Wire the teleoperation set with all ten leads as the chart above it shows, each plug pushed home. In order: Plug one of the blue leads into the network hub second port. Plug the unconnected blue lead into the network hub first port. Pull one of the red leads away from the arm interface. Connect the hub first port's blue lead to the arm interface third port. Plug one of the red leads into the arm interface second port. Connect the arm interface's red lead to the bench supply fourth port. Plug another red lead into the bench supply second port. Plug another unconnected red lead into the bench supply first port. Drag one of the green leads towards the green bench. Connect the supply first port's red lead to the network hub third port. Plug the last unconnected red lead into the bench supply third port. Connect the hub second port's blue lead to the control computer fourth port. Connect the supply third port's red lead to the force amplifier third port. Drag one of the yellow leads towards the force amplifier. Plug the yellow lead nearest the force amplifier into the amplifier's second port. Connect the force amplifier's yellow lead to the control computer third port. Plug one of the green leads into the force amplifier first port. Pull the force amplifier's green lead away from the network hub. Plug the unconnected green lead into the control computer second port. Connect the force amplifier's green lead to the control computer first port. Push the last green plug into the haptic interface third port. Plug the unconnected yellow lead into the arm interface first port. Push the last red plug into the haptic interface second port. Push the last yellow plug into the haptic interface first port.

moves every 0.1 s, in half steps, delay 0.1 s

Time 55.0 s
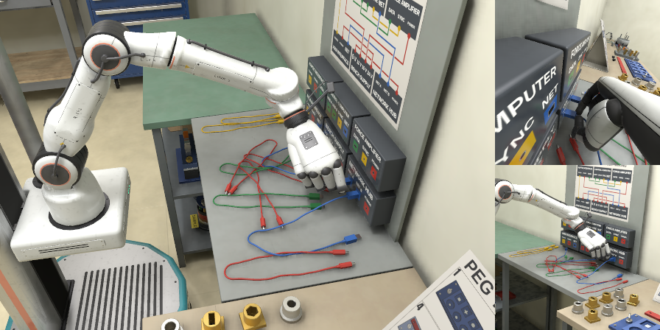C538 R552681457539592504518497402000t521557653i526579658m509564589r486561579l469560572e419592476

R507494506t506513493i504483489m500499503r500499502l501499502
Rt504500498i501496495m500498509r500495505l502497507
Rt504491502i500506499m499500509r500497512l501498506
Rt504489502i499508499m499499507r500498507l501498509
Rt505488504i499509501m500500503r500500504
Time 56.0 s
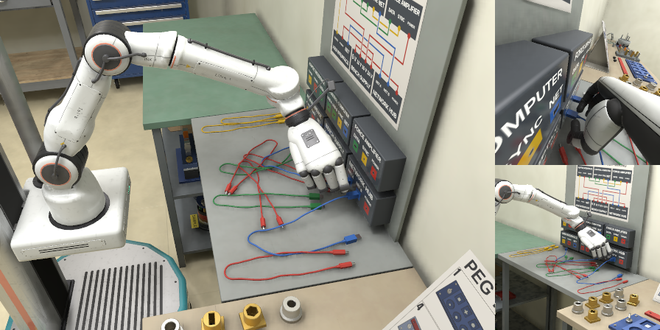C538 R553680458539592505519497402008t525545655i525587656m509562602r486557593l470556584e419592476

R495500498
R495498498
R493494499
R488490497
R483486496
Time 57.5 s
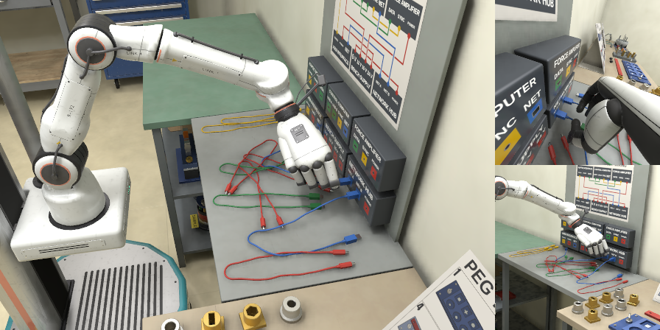C538 R546675456539592505520497402007t525546655i525588657m509561605r486557594l470556584e412588475

R434480528500512500500t500502500i500497500m500500501r500500501l500499500
R445494550503524501500t500504498i500496498m500501500r500500499
R443502570503528501500t501510496i502491496m500501497r500501497l501500497
R434500580501530502500t500500499i500499500m500500501r499500500l501500500
R432500584501532502500t501504499i501495499m500500498r500500498l501501498
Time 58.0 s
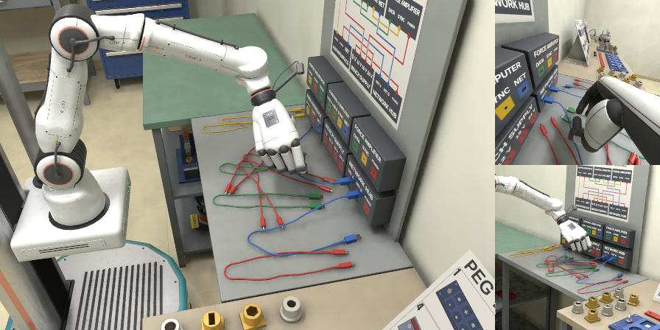C538 R530672466540591500505498400000t525552653i526582654m509562604r486557592l470555584e402583478

R431502587503532503500t499495503i498505503m500500503r500500502l500500502
R431502587503530503500i499503502
R430502585503530503500t499496502r500500502
R430502585503532503500
R433502583503532503500
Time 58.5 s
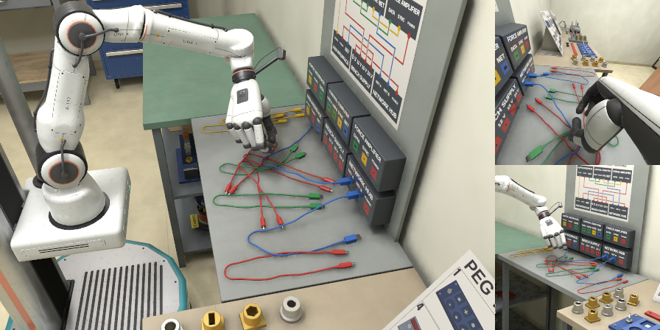C538 R509672491539592489473499404001t524550655i525584657m509562606r486557593l470555584e401584486

R436504580503530503500
R444514568503528503500
R463540544503518501500
R482564523
R492548508
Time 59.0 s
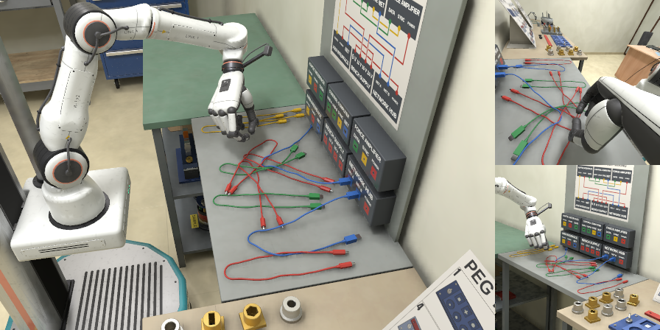C538 R495678508535592481452500412002t524549655i525584657m509562606r486557594l470555585e404587494

hold
hold
hold
hold
hold
R498500496
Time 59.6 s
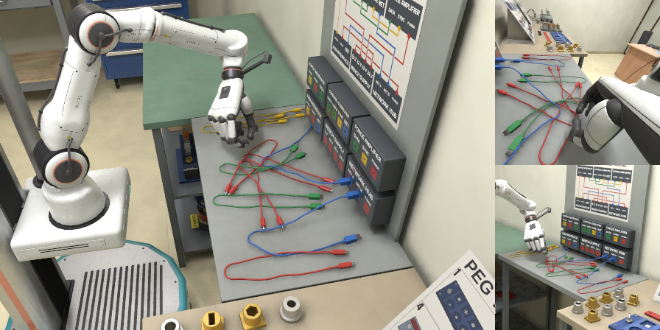C538 R494682508534592482452501412002t524549655i525584657m509562606r486557594l470555585e405588495

hold
hold
R499498498
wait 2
R522520491
R542542486
R534548488
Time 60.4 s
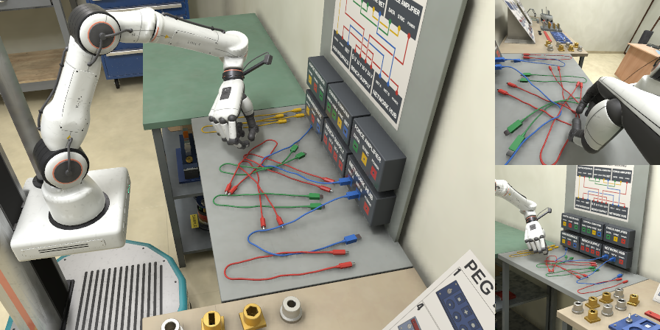C538 R496684508535592482452501412002t524549655i525584657m509562606r486557594l470555585e407589496

R513538494500500500500
R501530497
R499520498
R499510498
hold
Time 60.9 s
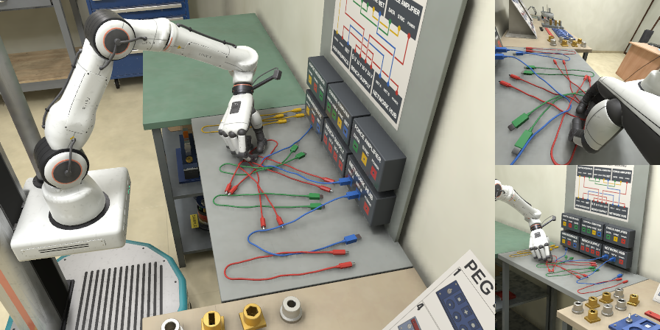C538 R501694506534592481452500413001t524550654i525584657m509562606r486557594l470555585e413593498

Ri500501500
hold
Rt500503501i500498501
Rt499504501i500496501
hold
Rt499503500i500495500
Rt499503500i500495500
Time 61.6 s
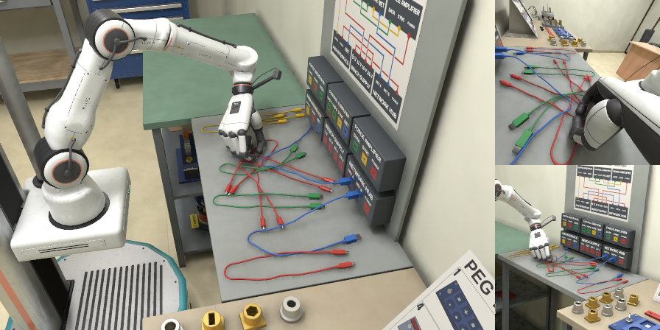C538 R501694506534592482452500412000t525554654i526580656m509562606r486557594l470555585e413593498

hold
Rt499503501i500496501
Ri500496500
Rt499503501i500496500
Rt500504500i501495499
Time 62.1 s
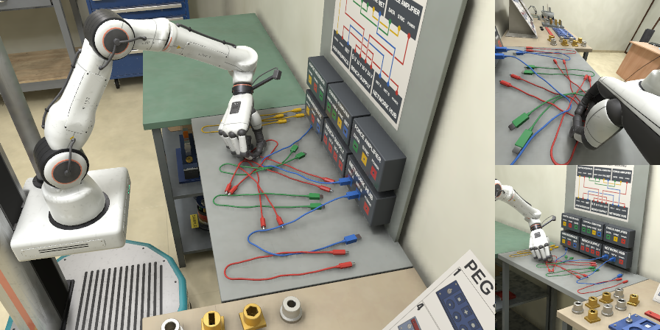C538 R501694506534592482452501412000t525557654i526575657m509562606r486557594l470555585e413593498

hold
Rt500503499i501496498m500500499r500500499l501500499
Rt500507496i501492495m500499495r500500496l501500496
Rt501510494i502489493
Rt501510495i502489494m500500495r500500496l501501496
Rm500500495r500500496l501501496
